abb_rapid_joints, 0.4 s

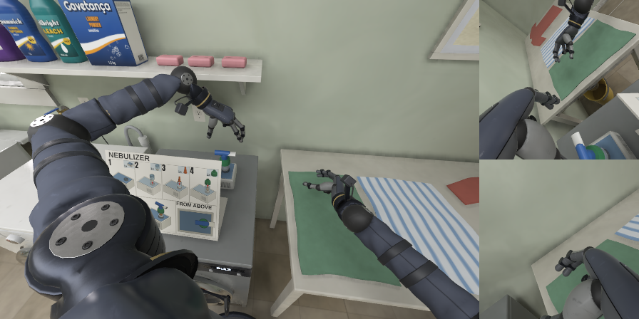R joints 58 15 -80 82 7 -30 131, 627 140 153, 15 88 -45, 99 -17 0, 69, tips 15 5 124, 24 88 125, 6 88 125, -10 40 66, -21 39 60. L joints 85 91 -75 101 113 -68 -49, 462 441 291, 12 9 -99, -58 82 0, 96, tips 15 12 123, 24 -106 124, 7 -106 125, -10 -40 66, -21 -39 59. Torso joints 778. Base. Head 42 42. Camera 112 56 646, 55 50 -67, 67 -74 0
T_ROB_R: MoveAbsJ [57.8,15.1,-80.2,81.7,6.7,-29.7,131.2], vmax, fine, tool0;
T_ROB_R: g_MoveTo 68.8;
T_ROB_R: Set_thumb [15.2,4.6,124.2];
T_ROB_R: Set_index [23.9,88.3,125.1];
T_ROB_R: Set_middle [6.1,88.5,124.7];
T_ROB_R: Set_ring [-10.1,40.3,66.2];
T_ROB_R: Set_little [-21.4,38.8,59.6];
T_ROB_L: MoveAbsJ [85.4,90.6,-75.2,101.2,113.0,-68.1,-49.2], vmax, fine, tool0;
T_ROB_L: g_MoveTo 96.0;
T_ROB_L: Set_thumb [14.7,11.9,123.1];
T_ROB_L: Set_index [23.9,-106.1,124.2];
T_ROB_L: Set_middle [6.5,-106.0,125.5];
T_ROB_L: Set_ring [-9.6,-40.2,65.9];
T_ROB_L: Set_little [-21.5,-38.7,59.1];
Set_torso [778.1];
Set_base [0.0,0.0,0.0];
Set_head [41.9,41.9];

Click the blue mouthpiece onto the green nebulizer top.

Stop;
